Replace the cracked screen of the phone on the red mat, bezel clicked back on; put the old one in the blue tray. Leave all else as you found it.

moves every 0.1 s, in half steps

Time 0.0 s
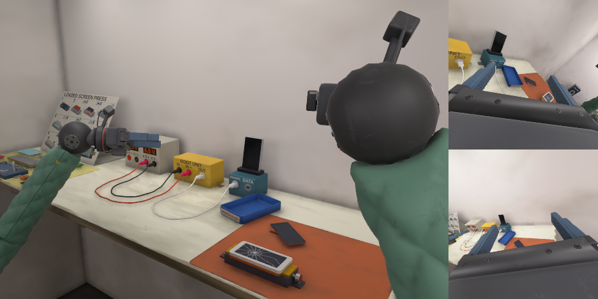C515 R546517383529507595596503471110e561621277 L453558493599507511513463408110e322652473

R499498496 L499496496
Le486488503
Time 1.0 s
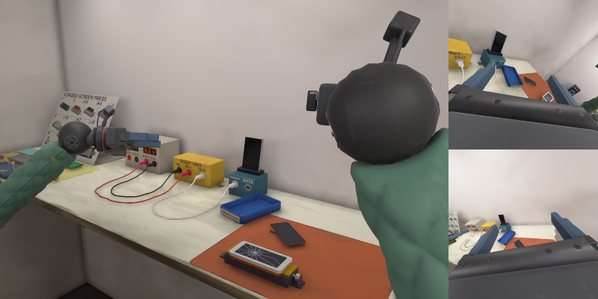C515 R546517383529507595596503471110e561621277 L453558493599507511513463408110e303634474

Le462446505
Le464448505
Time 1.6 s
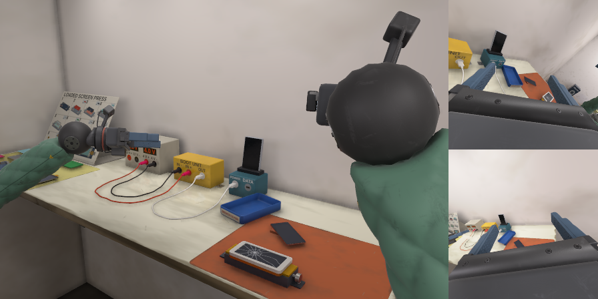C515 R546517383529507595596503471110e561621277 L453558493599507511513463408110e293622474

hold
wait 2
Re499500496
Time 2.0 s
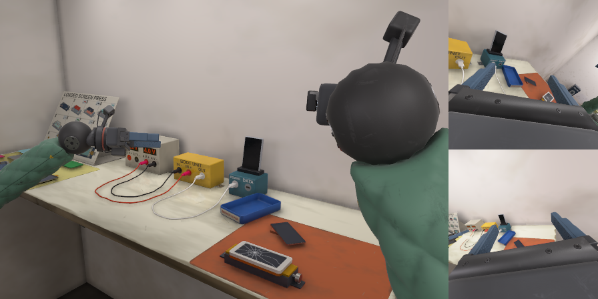C515 R546517383529507595596503471110e561621277 L453558493599507511513463408110e293622474

Re506482466
Re514464437
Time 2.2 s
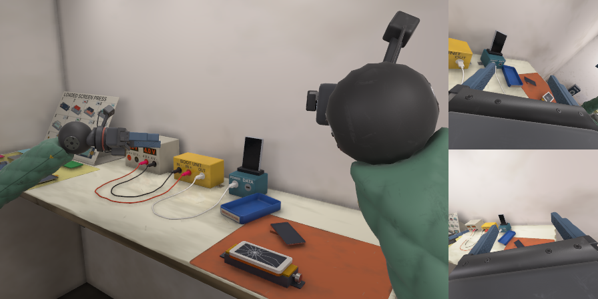C515 R546517383529507595596503471110e562620274 L453558494599507511513463408110e293622474

Re516452420
Re512450423
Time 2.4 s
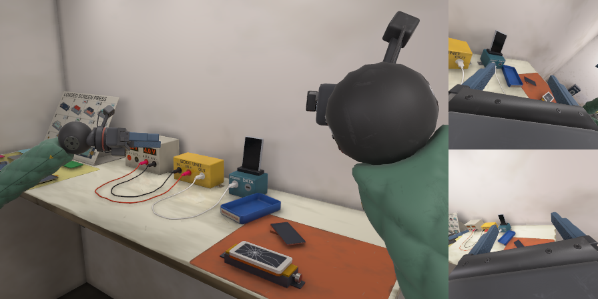C515 R546517383529507595596503471110e564615266 L453558493599507511513463408110e293622474

Re511446425
Re508446430
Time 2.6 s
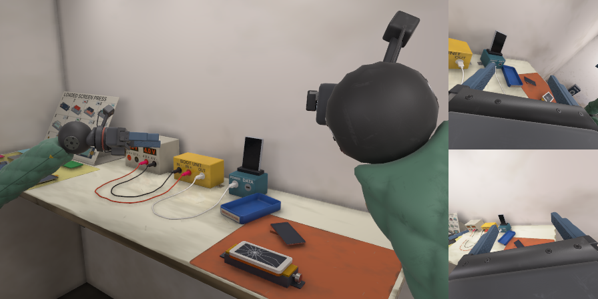C515 R546517383529507595596503471110e565609258 L453558493599507511513463408110e293622474

Re505444435
Re502444434
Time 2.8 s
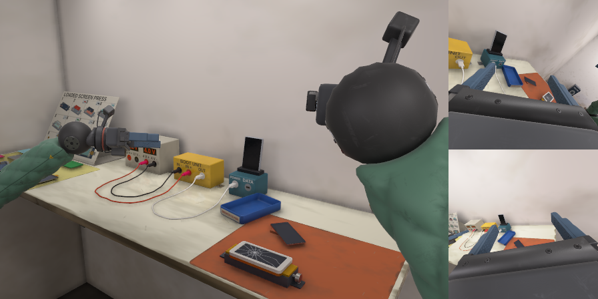C515 R546517383529507595595503470110e565603251 L453558493599507511513463408110e293622474

Re500442438
Re499444443
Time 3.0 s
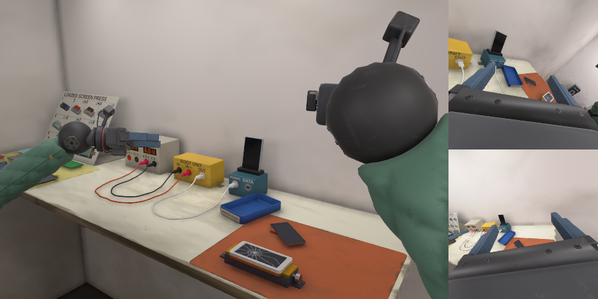C515 R546517383529507595596503471110e565597244 L453558493599507511513463408110e293622474

Re497444445
Re495442452
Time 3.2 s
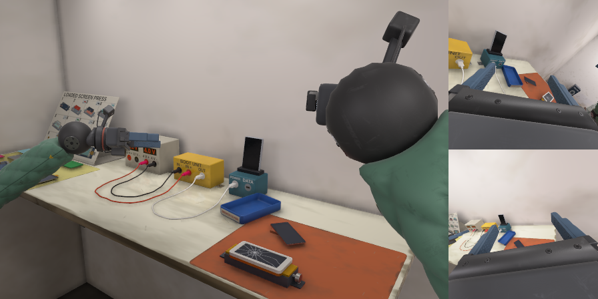C515 R546517383529507595596503471110e565591238 L453558493599507511513463408110e293622474

Re496460466
hold
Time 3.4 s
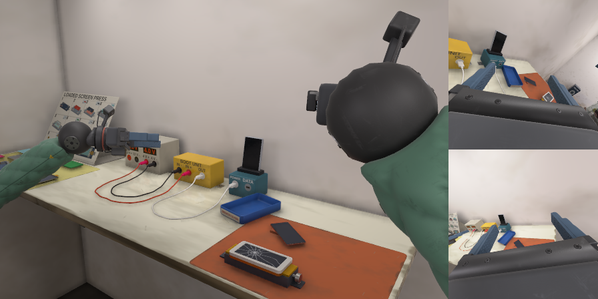C515 R546517383529507595596503471110e565585234 L453558493599507511513463408110e293622474

hold
hold
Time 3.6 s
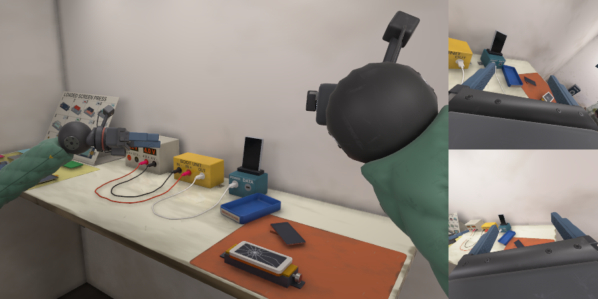C515 R546517383529507595596503471110e565585234 L453558493599507511513463408110e293622474

hold
L499496496
R498502499498498499460 L504498491502502501469
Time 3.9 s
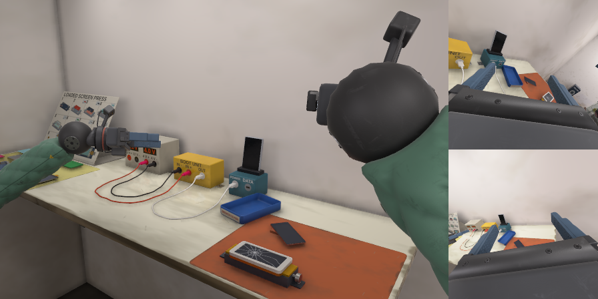C515 R546517383529507595596503471110e564585234 L453558493599507511513463408110e293622474

R497512503495492497460 L515504478505506505500
R496528509489486497460 L532514461509512510500
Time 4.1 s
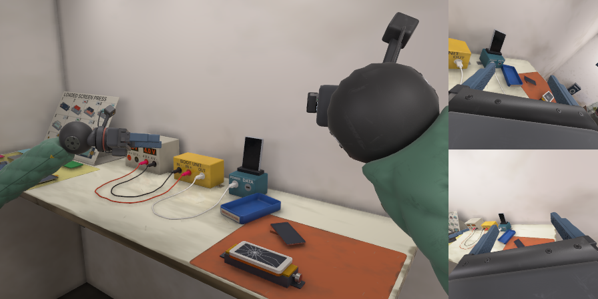C515 R546518383527509596596501473098e564585233 L454558492599508510512465407104e294620475

R493544514484478494460 L548522441512518518500e508422541
R492552516480474493477 L559526428515524521500
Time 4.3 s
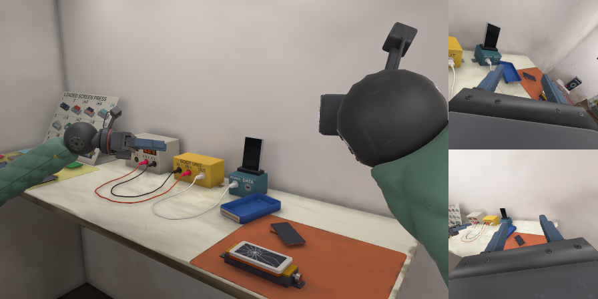C515 R545522385521514597598498479058e564585232 L459561487599513504508469405079e294614479

R490558519478470493500 L563530421516526525500
R488560519477468491500 L564530423516526525500
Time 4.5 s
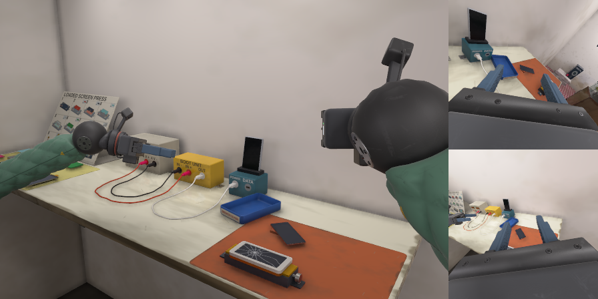C515 R544529387511521597599494490053e564585232 L466564479598522496502475403079e297603485

R488560519477468491500e503502514 L562530423516526525500
R490560517477470491500 L562530423516526523500
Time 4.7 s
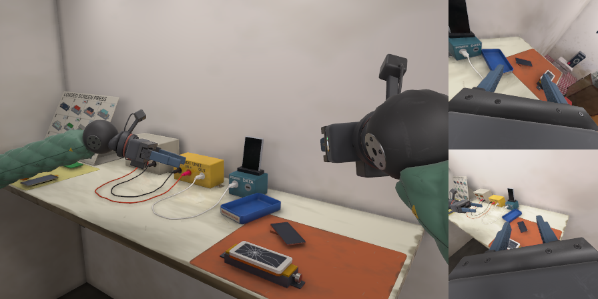C515 R543535390501529596600491502053e564586232 L472568471595531489495481402079e301589490

R491556514477472491500 L558530426516524523500
R491556514478472493500 L557528429518524522500
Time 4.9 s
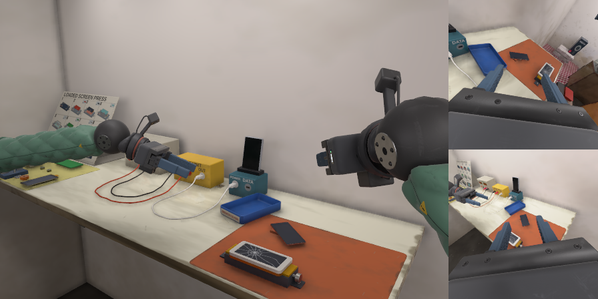C515 R543542392492536593598488513053e565586234 L479571464591539483488485402079e307571495

R491554514478472493500 L555528429515524521500e589320528
R491556514478472493500 L556528427515524521500e606330522
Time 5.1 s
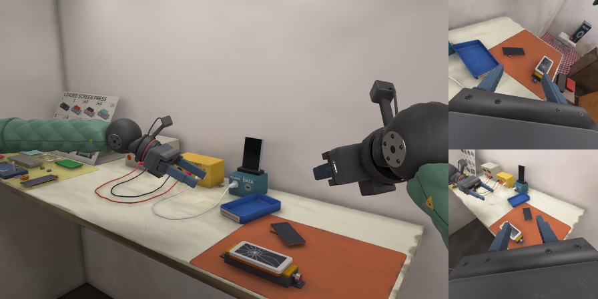C515 R542548394484544588596487524053e565587238 L484575457586547478480490402079e315553498

R491556514479472491500 L557528429516524523500e621348516
R491560514477470491500 L560528426518526524500e638354510
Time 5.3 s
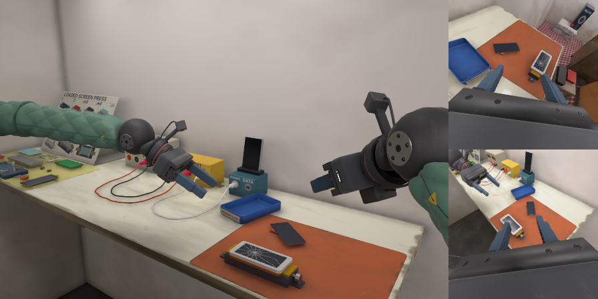C515 R541554395477551583593487534053e566588242 L490578450580555474473494404079e326538499

R491560514477468491500 L560532424516528525500e648368501
R491560514475468492500 L562532423516528525500e655386495
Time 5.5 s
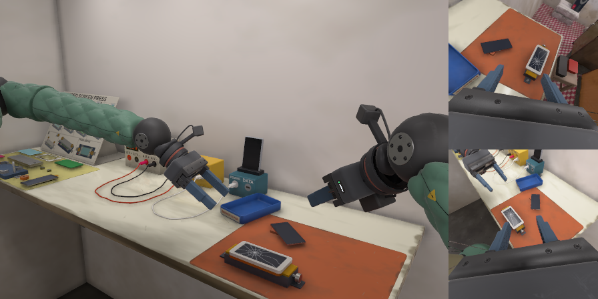C515 R540560397469558575588487546053e567589246 L497582442571563470464497407079e340524500

R493558514477470491500 L558530426516526523500e654410490
R493558514477470489500 L558530426518524522500e657428485
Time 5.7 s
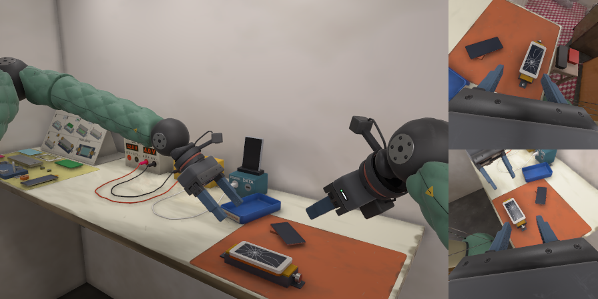C515 R540567399463565566582489556053e568590252 L503585435563571468456498410079e355514498

R493560512477470489500 L558530424518526522500e660442480
R493558512475470492500 L557532429515524521500e655456477
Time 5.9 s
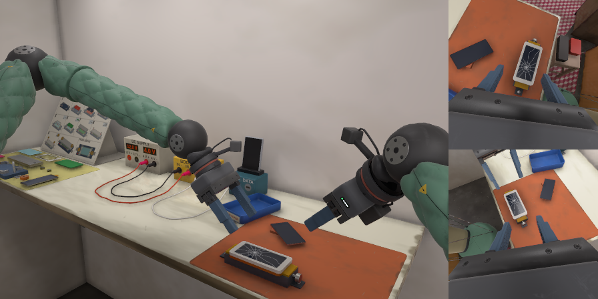C515 R539573401459572557575491565053e569590257 L509589428554578467448500415079e370507496

R495556512477472491500 L546544444510518516500e633476480
R495550512480474493500 L532556463506510509500e602494488
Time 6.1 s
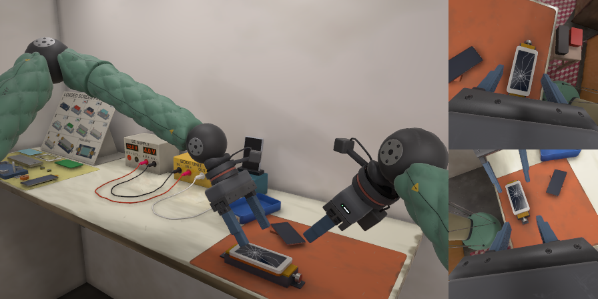C515 R539579402456577546568495573053e569589263 L515593421546582467442500419079e383503493

R494538510484480494500 L516550482e565508497
R495522505488486495500 L504530493
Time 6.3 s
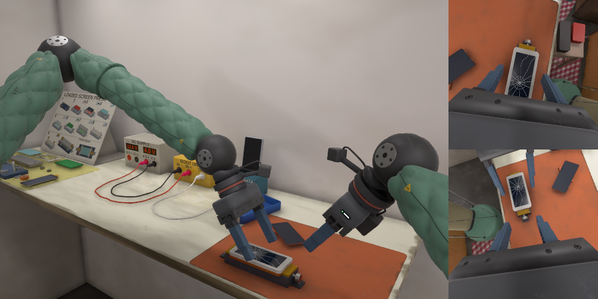C515 R539584403454580538562499579053e570589267 L517599419544583467440500420079e390503492

R494510501 L499514496
L500504498
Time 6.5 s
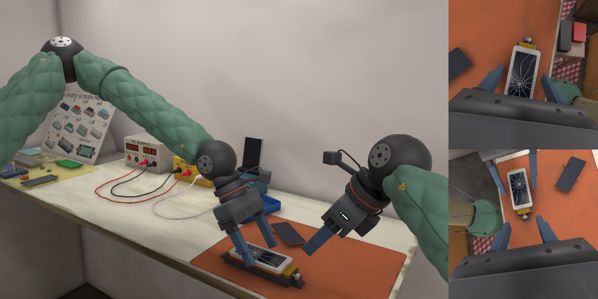C515 R538585404454582534559500581053e570589269 L517601419545583467440500420079e391503492

R501498498
R501498498
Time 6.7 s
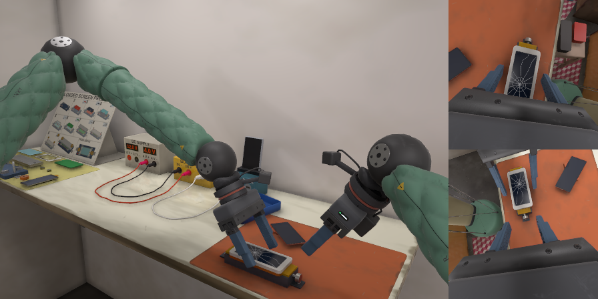C515 R538585403454582534559500581053e570589269 L517601419545583467440500420079e391503492

hold
hold
hold
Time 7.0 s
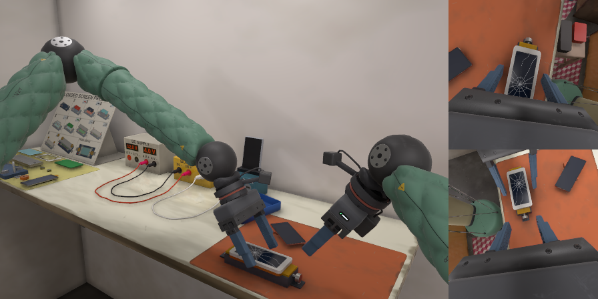C515 R538586403454582534559500581053e570589269 L517601419545583467441500420079e391503492

hold
R498496499 L497496497
R497494497 L497494497
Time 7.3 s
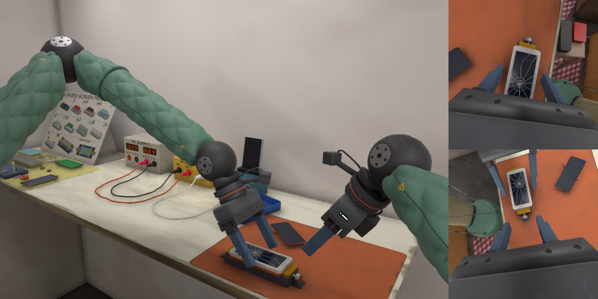C515 R538585404454582534559500581053e570589269 L517601419545583467441500420079e391503492

L497494497
hold
